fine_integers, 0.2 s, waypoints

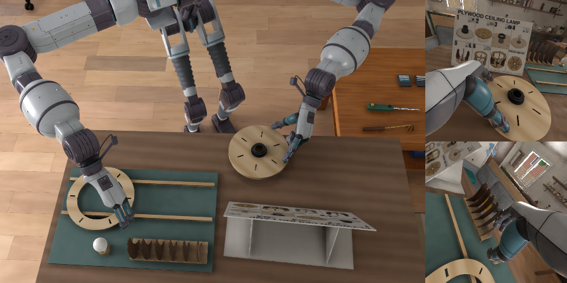R 694 -567 150, 19 -10 -98, 96 21 16, 60, tips 22 18 153, 34 98 154, 9 99 155. L 654 36 84, -13 -63 -77, -98 21 -1, 85, tips 21 13 152, 22 -129 152, 8 -54 93. Base. Camera 1276 -447 1394, -48 17 -86, 40 91 -4
69426,-56682,14975,18455,22745,548,6048,2187,1774,15310,3386,9846,15423,859,9879,15465,65352,3564,8386,15890,-19831,5915,8464,2120,1345,15194,2211,-12924,15249,807,-5395,9299,0,0,0

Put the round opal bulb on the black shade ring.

71171,-61542,14454,19058,23511,211,6051,2174,1787,15311,3384,9866,15418,858,9949,15463,65384,3556,8356,15885,-19827,5909,8454,2143,1348,15209,2204,-12923,15247,805,-5394,9289,12,12,-3
